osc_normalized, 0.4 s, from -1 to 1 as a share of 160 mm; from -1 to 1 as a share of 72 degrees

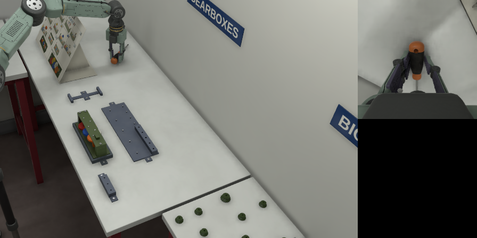R 880 -3 823, 0 0 -100, -37 93 0, 35. Base. Camera -321 -1193 1921, 63 41 -66, 61 -79 9

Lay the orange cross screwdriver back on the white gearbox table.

[0.000, 0.000, 0.003, 0.000, 0.000, 0.000, 0.20, 0.000, 0.000, 0.000]
